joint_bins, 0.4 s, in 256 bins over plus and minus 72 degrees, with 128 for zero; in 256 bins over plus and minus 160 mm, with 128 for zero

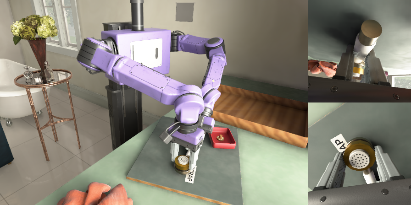R joints 104 29 56 64 -41 -85 -52, 630 -237 54, 0 1 -100, -97 -25 0, 54. L joints 93 5 64 69 -60 -30 -5, 591 -146 33, 26 -62 -74, 92 39 0, 23. Torso joints 688. Base. Camera 957 -625 497, -70 57 -43, 63 78 1

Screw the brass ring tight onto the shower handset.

135 123 114 129 137 136 206 123 128 128 128 128 128 128 128 40 128 128 128 128
